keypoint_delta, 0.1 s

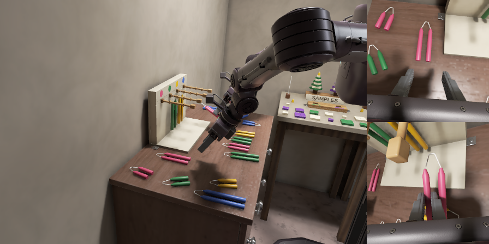R 158 416 1076, -63 74 -22, 15 40 90, 12. L 86 422 786, -51 84 19, 36 0 93, 53. Base. Camera 501, 1 40 92, 100 -3 0

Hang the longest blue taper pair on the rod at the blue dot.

R515506435470475522464465502 L489491448546525481547525481 B500500500
